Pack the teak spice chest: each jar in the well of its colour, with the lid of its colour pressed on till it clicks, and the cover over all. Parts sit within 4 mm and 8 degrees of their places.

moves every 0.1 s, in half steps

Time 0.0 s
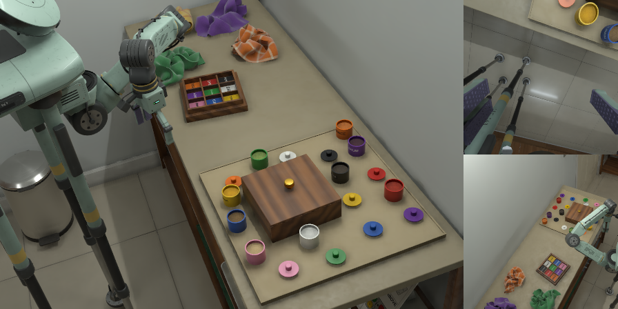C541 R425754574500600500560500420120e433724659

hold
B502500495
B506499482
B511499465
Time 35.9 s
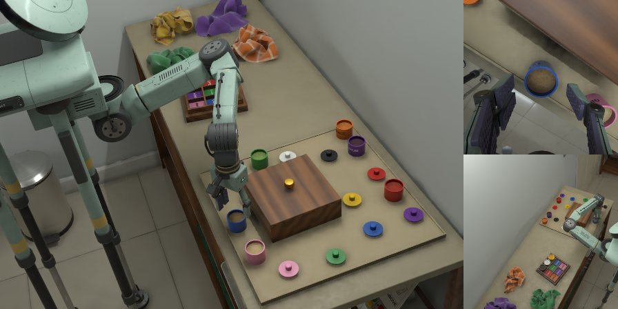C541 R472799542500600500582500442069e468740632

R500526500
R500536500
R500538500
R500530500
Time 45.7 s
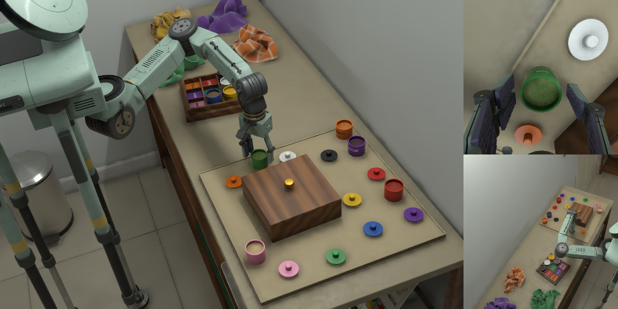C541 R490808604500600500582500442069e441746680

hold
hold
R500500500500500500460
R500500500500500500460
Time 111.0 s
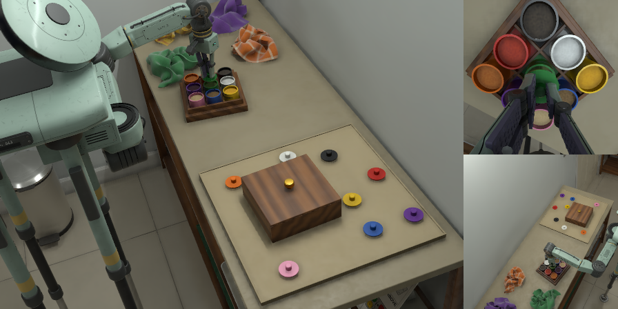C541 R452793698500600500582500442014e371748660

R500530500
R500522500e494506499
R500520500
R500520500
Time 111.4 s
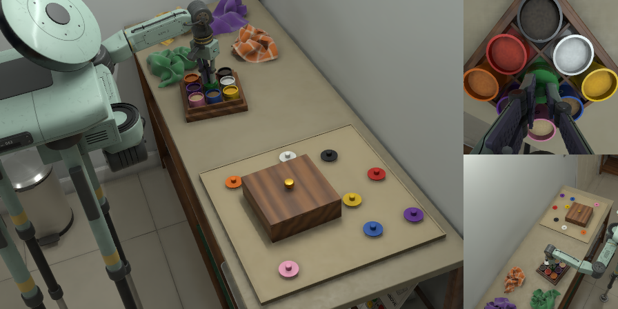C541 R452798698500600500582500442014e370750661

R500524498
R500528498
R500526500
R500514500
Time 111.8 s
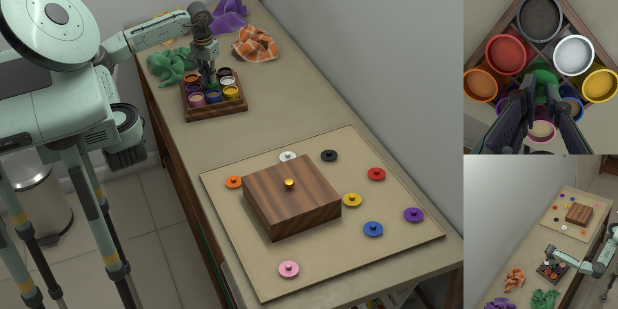C541 R452799698500600501582500442014e370750661

R500500500
R500498498
hold
hold
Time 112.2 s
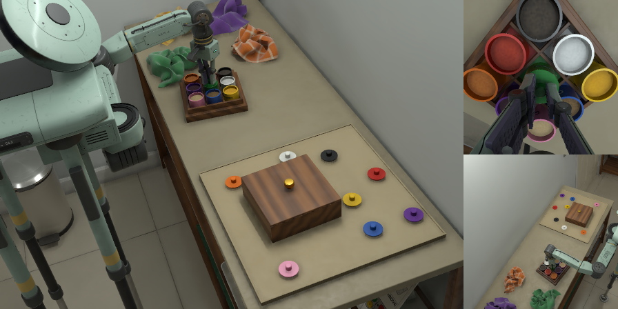C541 R452799698500600500582500442014e370750661

hold
R500498502500500500517
hold
hold
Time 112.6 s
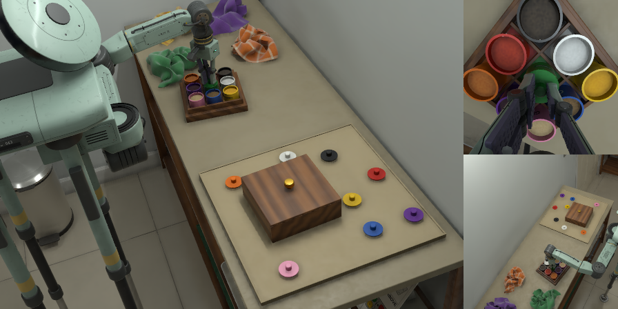C541 R452798698500600500582500442018e370750661

hold
hold
hold
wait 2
R500482498500500500503
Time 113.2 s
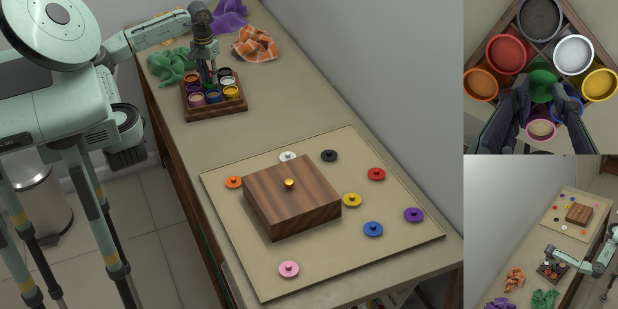C541 R452798698500600500582500442031e370750661

R502464490e505476497
R506450462e497468491
R511448431e492468489
R514466409e488474488
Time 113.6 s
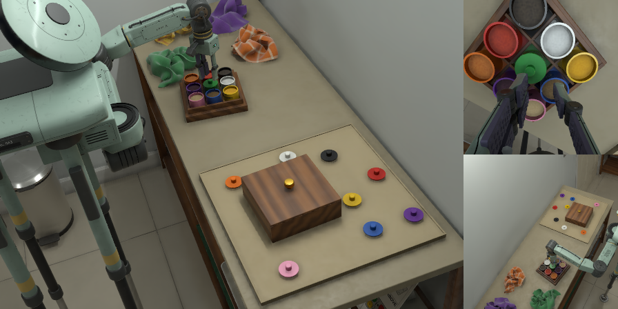C541 R453789690500600500581500442034e370744659

R516486397e487482490
R517500393e493490495
R519506394e500492498
R519510392e506492499
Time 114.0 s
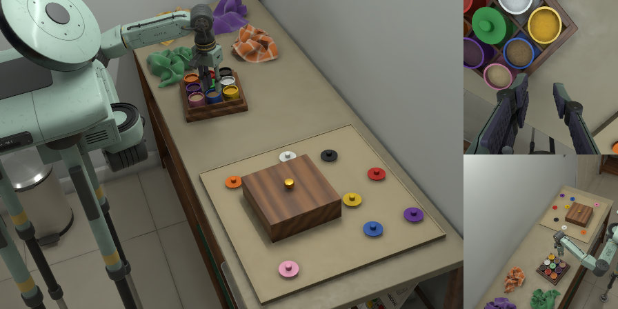C541 R457788667500600501582501442034e368741657

R517510389e512490500
R517510389e518484501
R519508392
R519510392
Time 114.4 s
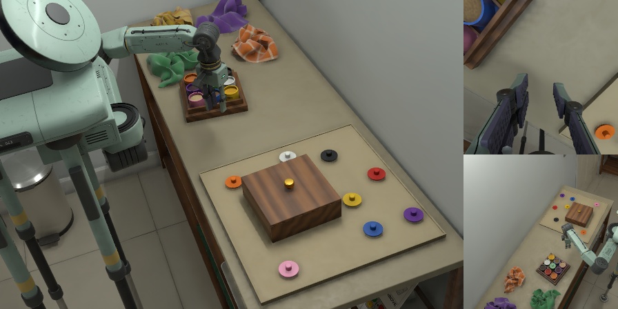C541 R460789643500600501582501442034e372737658

R517510393e540482504
R517510391e553496512
R517510391e568510519
R519510392
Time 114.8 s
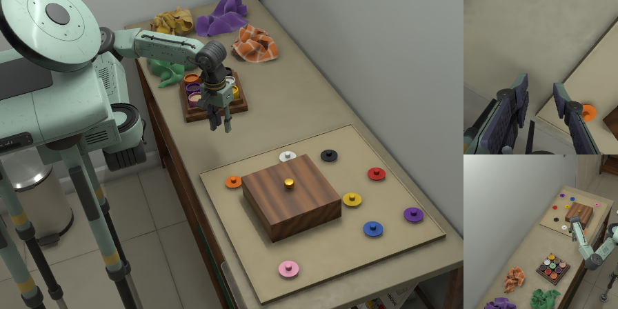C541 R464792620500600501582501442034e384736660

R519510392e588498510
R517512389e600506508
R519518394e613516503
R517528402e614520498
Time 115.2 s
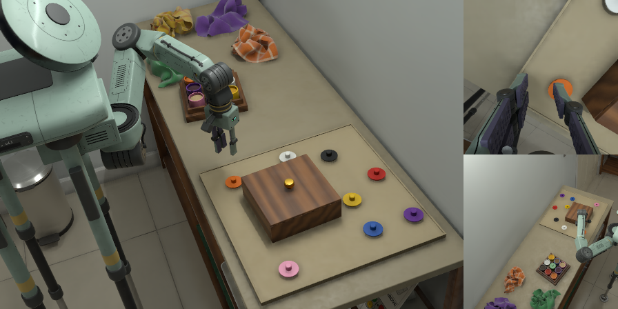C541 R468795596500600501582501442034e406736661

R513538417e595512490
R508538449
R503532482
R500520498
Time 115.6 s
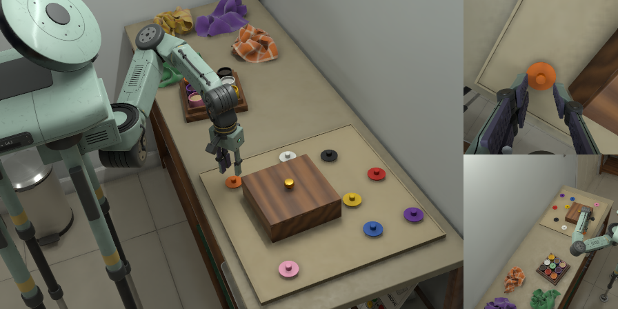C541 R470802585499600501582501442034e420738659

hold
hold
hold
R500512502
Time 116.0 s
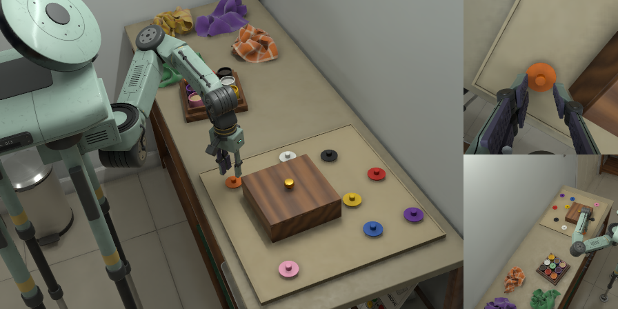C541 R470803585500600500582500442034e419739660

R500524502
R500532500
R502532500
R500524500
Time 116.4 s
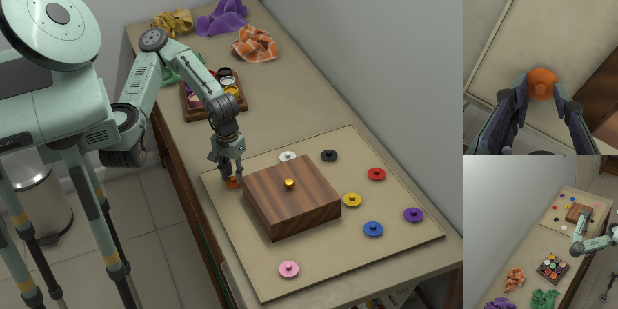C541 R470810585500600500581500442034e421741660

R500514500
hold
hold
hold
R500500500500500500467
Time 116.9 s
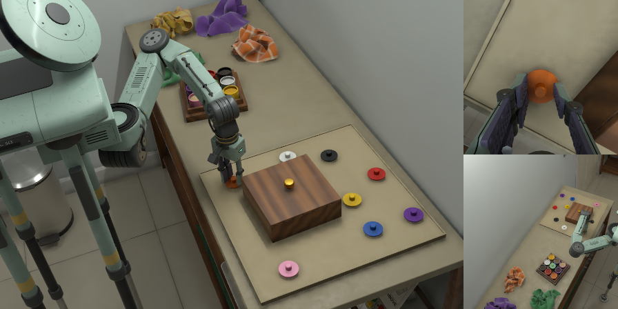C541 R470811585500600500581500442034e421742660

hold
hold
hold
hold
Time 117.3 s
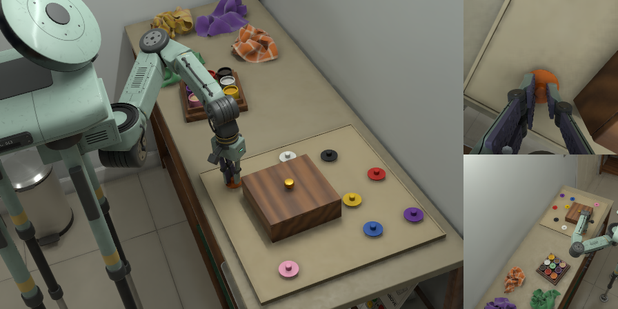C541 R470811585500600500581500442015e421742660

hold
hold
hold
R497490504
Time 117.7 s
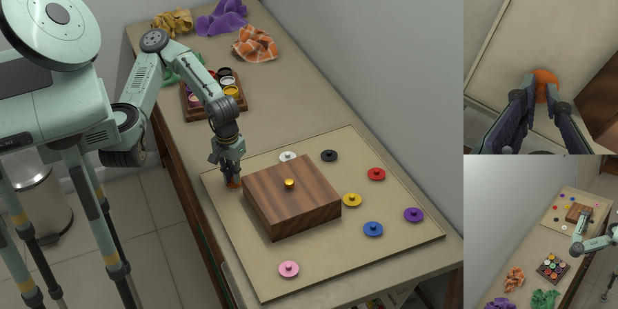C541 R470811585500600500581500442014e421742660

R496474510
R491464533
R482458566e415500515
R474462589e390510515
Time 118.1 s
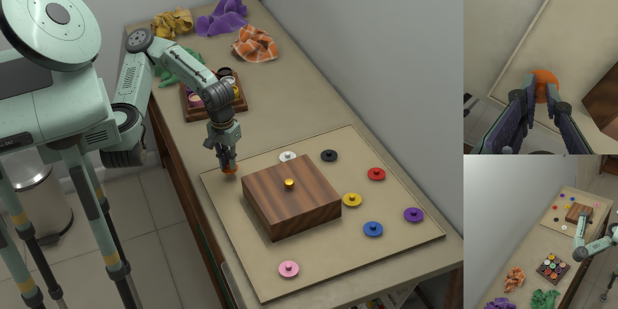C541 R467803595500600500581500442014e410742663

R472470599e387520511
R472478601e396526504
R471482605e401528499
R469482607e408526492
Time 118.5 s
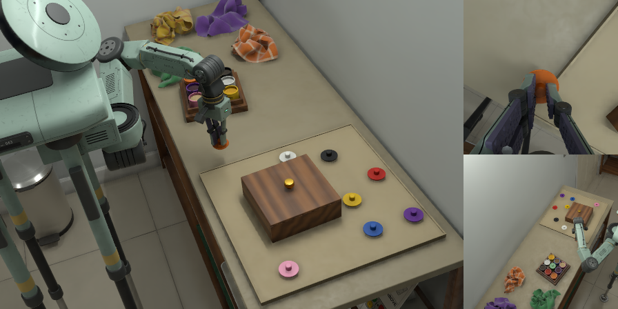C541 R461798618500600499582499442014e386748664

R469482605e419522487
R471482605e424498480
R471484605e431478473
R469482607e441490477
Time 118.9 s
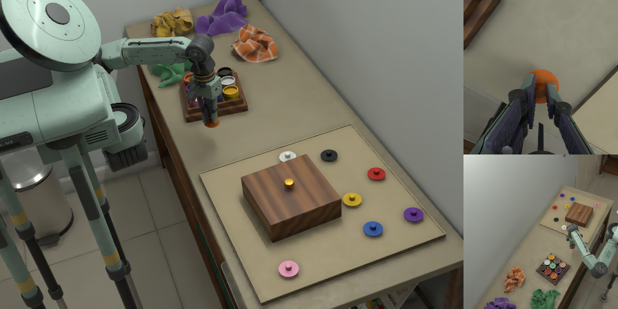C541 R454794641500600499581500442014e369748660

R471482607e451484476
R471482607e459472475
R469482607e471482481
R471482605e483498491
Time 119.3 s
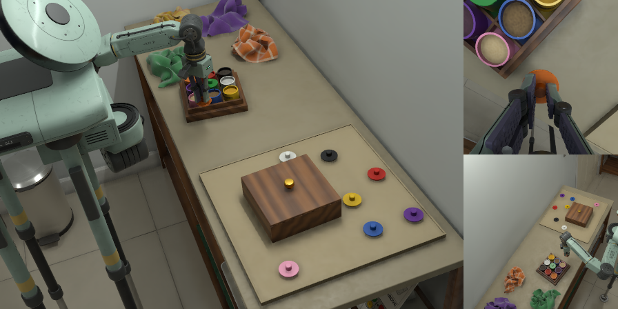C541 R447790664500600499581500442014e360745655

R471482605e492504497
R471484605e497484493
R471484605e502466490
R472482603e509478497
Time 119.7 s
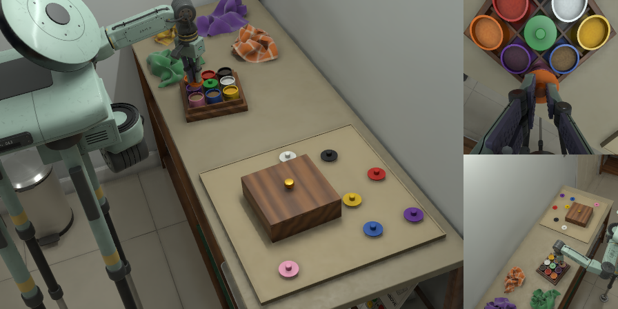C541 R441786687500600499582500442014e359742654

R471486605e515498506
R474496603e521504511
R475510595e522510514
R483522570
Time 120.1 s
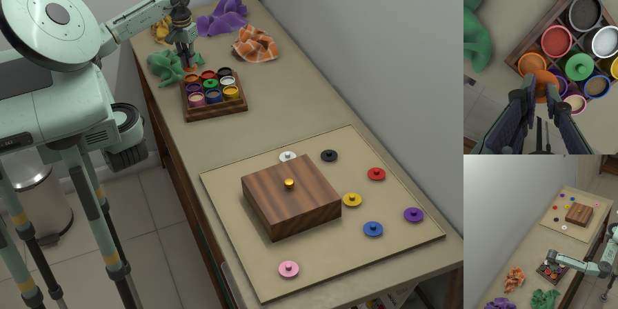C541 R434786708500600499582500442014e363743656

R492532537
R500528510
hold
hold
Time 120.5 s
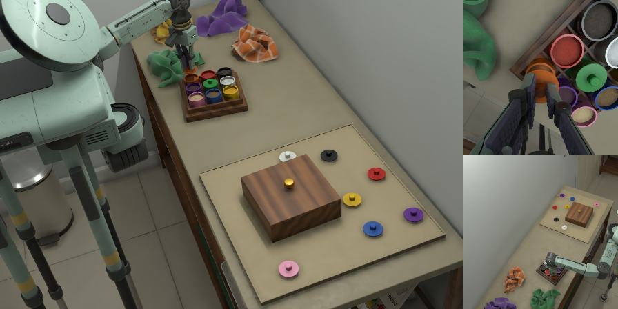C541 R434790710500600500581500442014e363746657

R500500500
hold
R500508500
R500524500
R500534500
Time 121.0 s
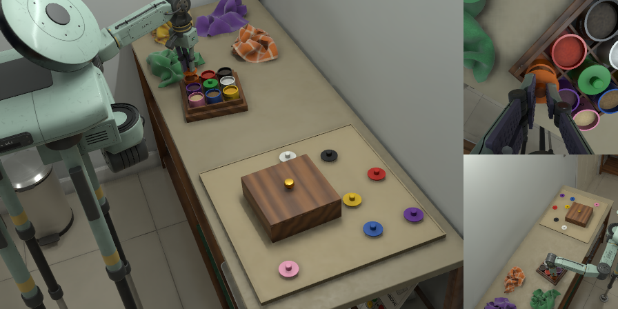C541 R434793710500600500582500442014e363747657

R500534500
R500526500e494508499
R500522500e496504499
R502520500
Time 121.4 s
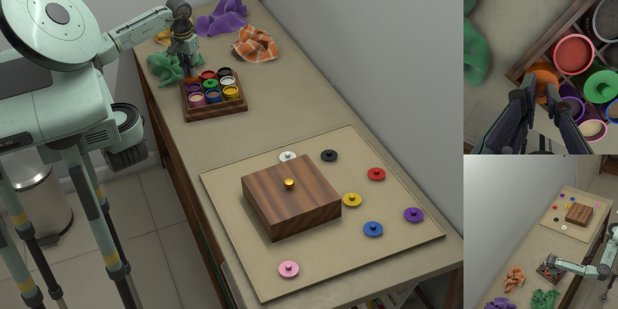C541 R434799710500600500582500442014e362750657

R500522500
R500526500
R500528500
R500522500
R500506500
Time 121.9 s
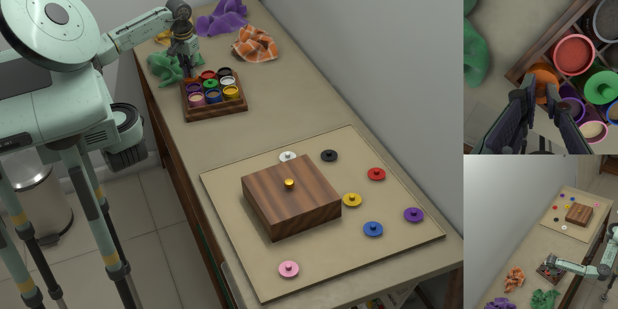C541 R434799710500600501582501442014e362751657

R500500500
R500498500
hold
hold
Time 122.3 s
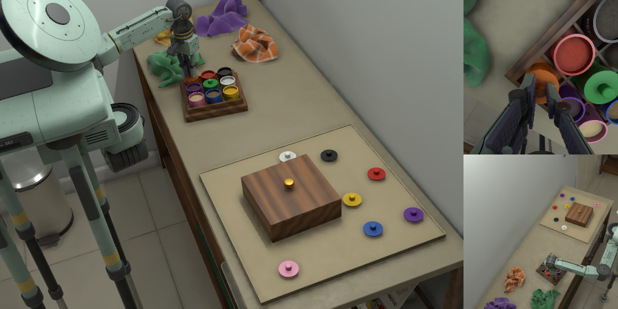C541 R434799711500600500582500442014e362751658

R500500500500500500517
hold
hold
hold
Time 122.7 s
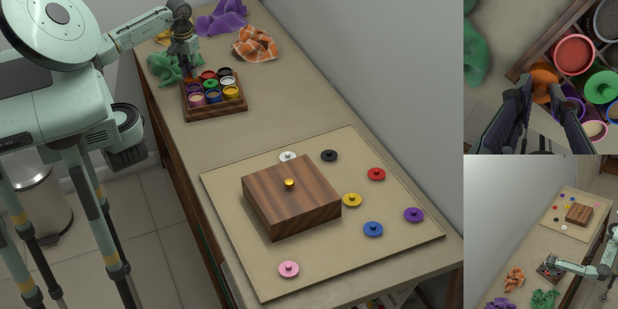C541 R434799711500600500582500442028e362751658

hold
hold
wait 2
R502482500500500500503
R507462495
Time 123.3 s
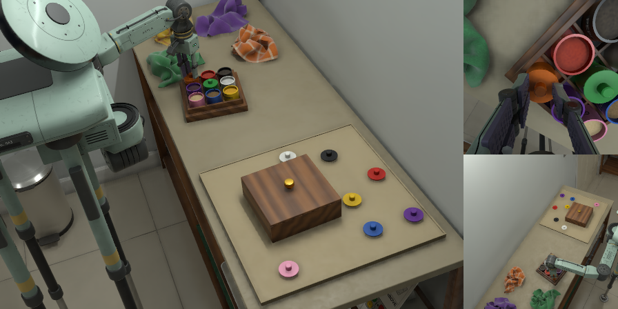C541 R434797711500600500582500442031e362750658

R526448474e512470498
R548446453e520464499
R564462437e526472502
R576482427e531482507
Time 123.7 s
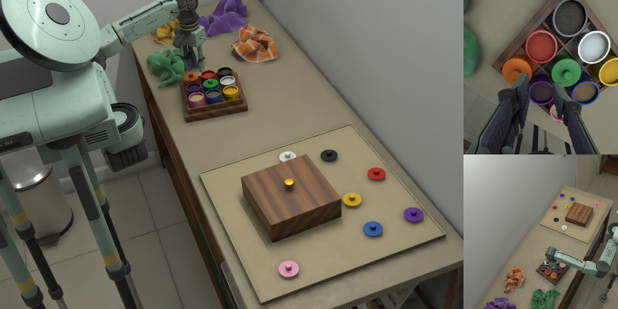C541 R444787701500600501581501442033e367743658

R578500425e535490510
R577504425e539490510
R577506425e543494511
R577506423e549494512
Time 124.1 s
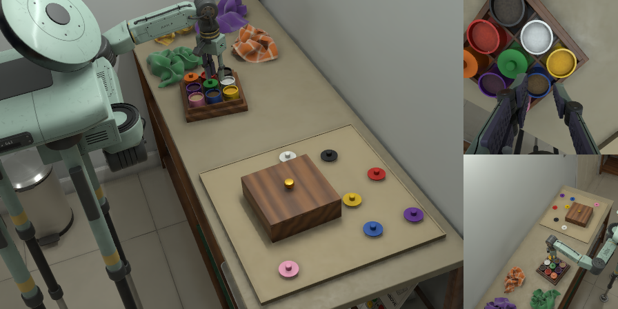C541 R461787685499600501582501442034e375741660

R579508421e555492511
R579508423e561492510
R578508425e566494508
R578506425e568496507
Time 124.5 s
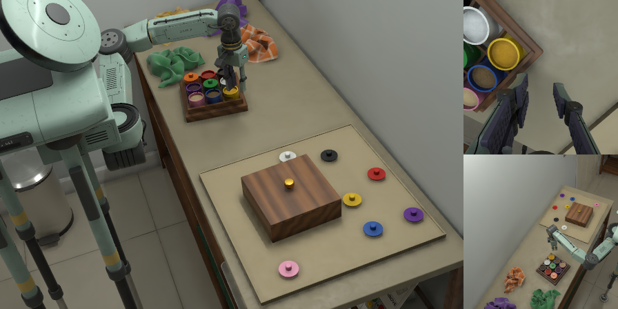C541 R478789668499600500582501442034e389739662

R577506425e572496503
R577506425e577492498
R578508425e580494494
R579508423e584496491
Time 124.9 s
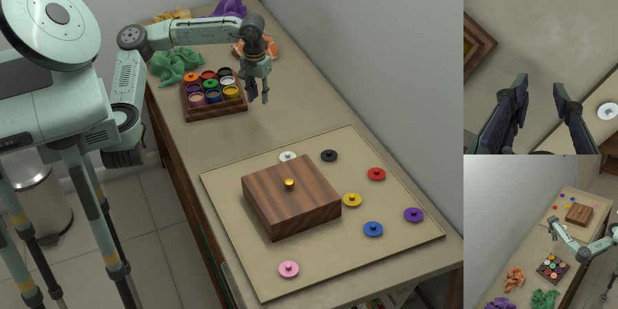C541 R495791651499600500582501442034e407738662

R577506425e583498487
R578506425e584498481
R578506425e587500475
R579506423e587502471
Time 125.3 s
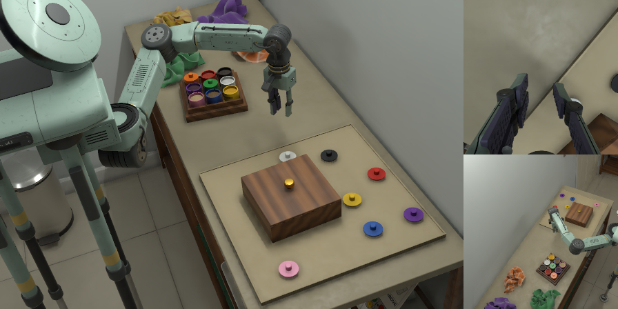C541 R513792634499600500582501442034e426737657

R579508423e586502465
R577508425e583504460
R579510423e584508454
R576514427e580512452
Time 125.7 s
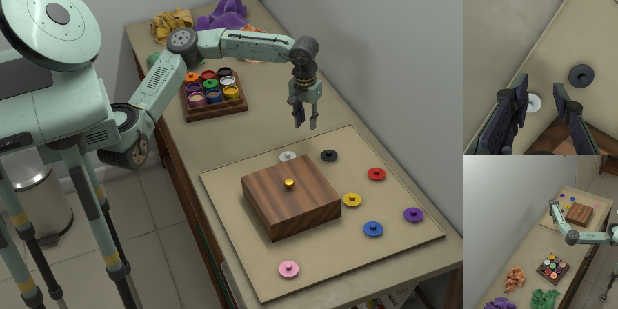C541 R530794617499600500582501442034e446738648

R571526432e574518451
R562536441e561522457
R536538465
R512534488
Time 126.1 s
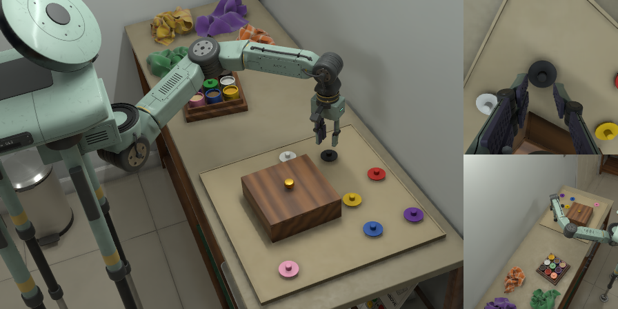C541 R542800605499600500581501442034e459742639

R500520500
hold
hold
R502512502
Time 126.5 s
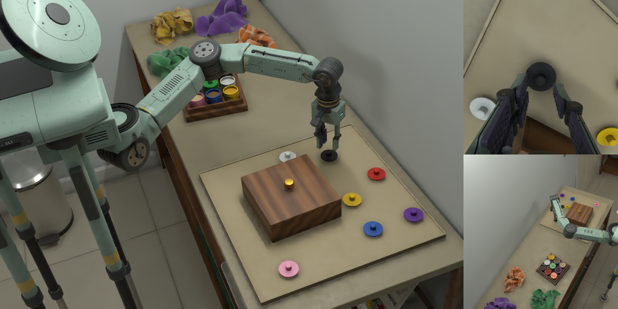C541 R542803605500600500581500442034e459744639

R501524504
R500532502
R500534502
R500526500
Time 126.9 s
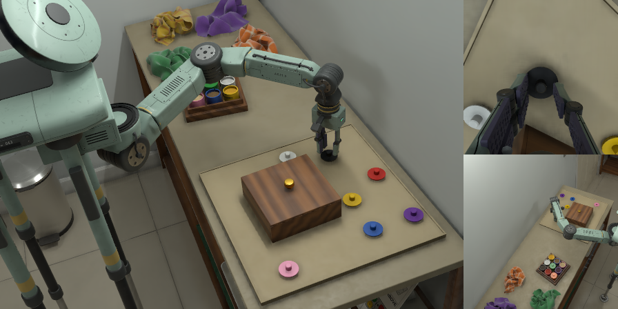C541 R543809605500600500582500442034e460747640

R500514500
R500506500
hold
hold
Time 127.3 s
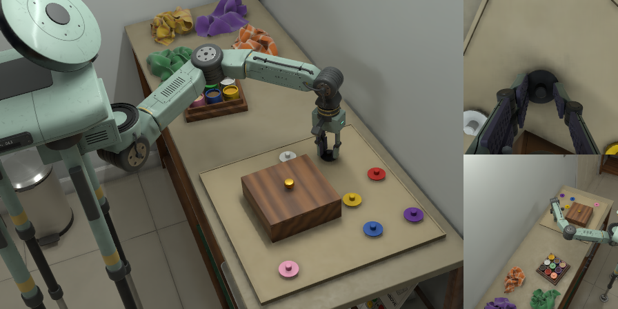C541 R543811605500600500582500442034e460748640

hold
R500500500500500500467
hold
hold
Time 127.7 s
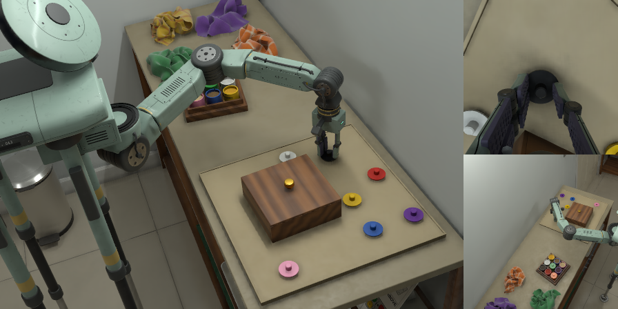C541 R543811605500600500582500442029e460748640

hold
hold
hold
hold
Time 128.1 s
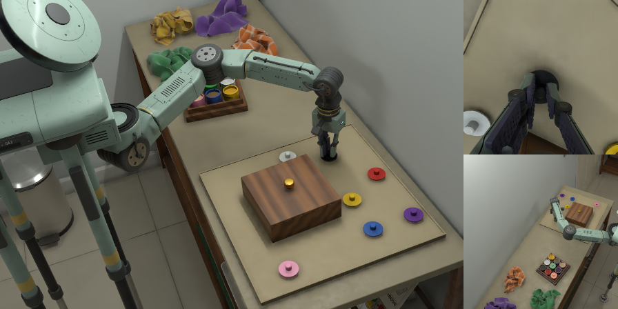C541 R543811605500600500582500442014e460748640

hold
R498492502
R495476507e491484503
R482464526e476472512
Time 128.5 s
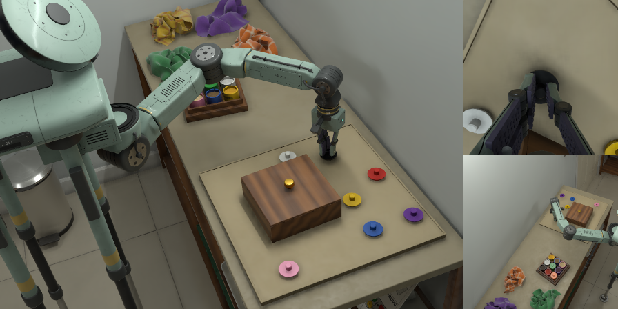C541 R542809606500600500582500442014e459747641

R464458551
R448462571
R443470580
R440478584e429486541
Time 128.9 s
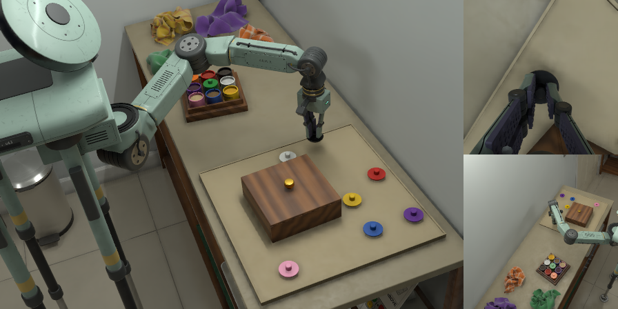C541 R532801620500600500582500442014e446743649

R440480586e425484537
R440482584e428486531
R438484585
R440484584
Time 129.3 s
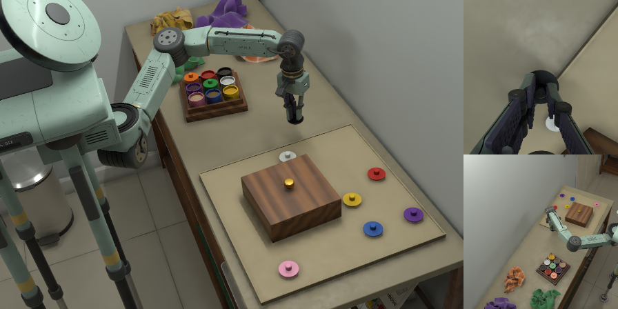C541 R519797639500600500581500442014e430740657

R440484584
R440482584e435494516
R440484584e435492512
R440484586e438496511
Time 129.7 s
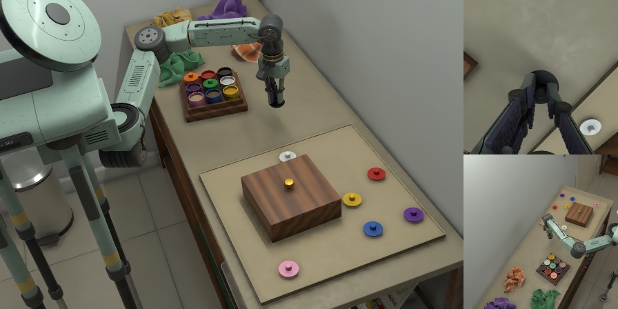C541 R505793657500600500581500442014e415740661

R440484586e444498507
R440482586e446498506
R440482584e453496503
R440484584
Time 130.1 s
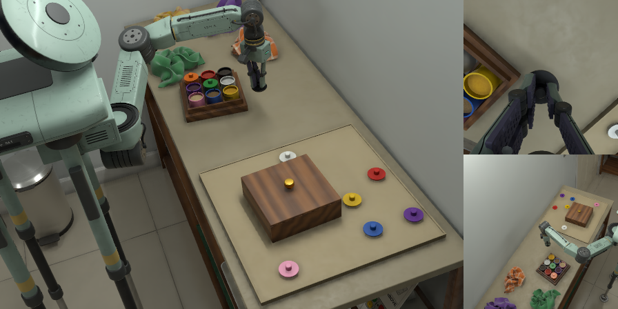C541 R492789676500600500581500442014e404739662

R438484585
R440484584
R441484582e472494498
R440484584
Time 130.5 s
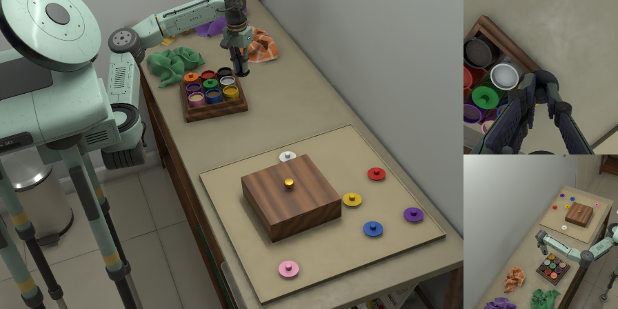C541 R479786695500600500581500442014e396740663

R440486586
R443500580
R448514573e490508502
R461522555
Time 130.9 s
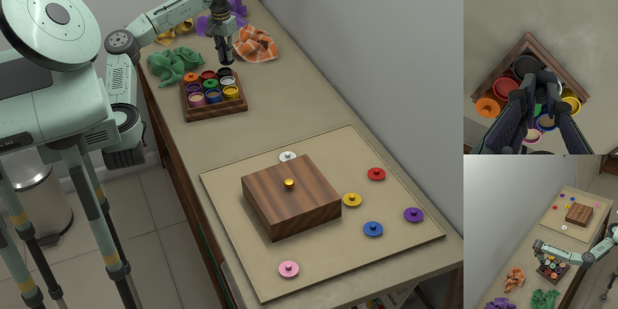C541 R466786712500600499581500442014e393741663

R482528527
R497526506
hold
R500502500
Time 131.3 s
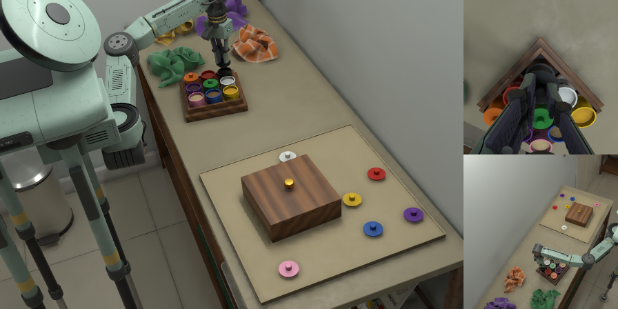C541 R464790716500600500581500442014e392744664

hold
R500500500
R500508500
R500522500
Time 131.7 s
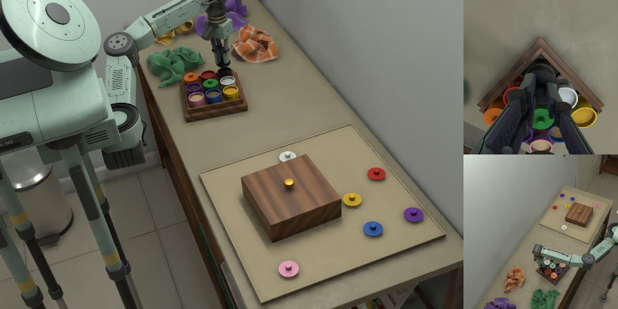C541 R464791716500600500581500442014e392744664

R500532500
R500532500
R500526500
R500522500
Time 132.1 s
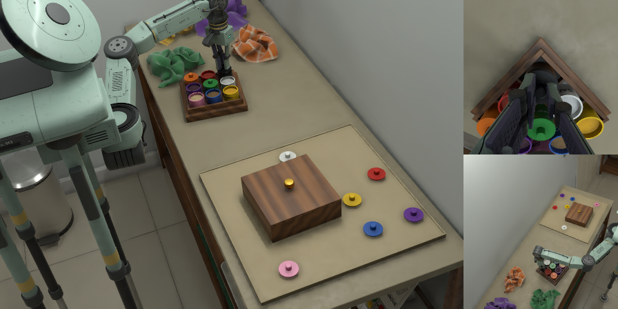C541 R464797716500600500582500442014e391748664

R500520500e496502499
R500520500
R500526500
R500530502
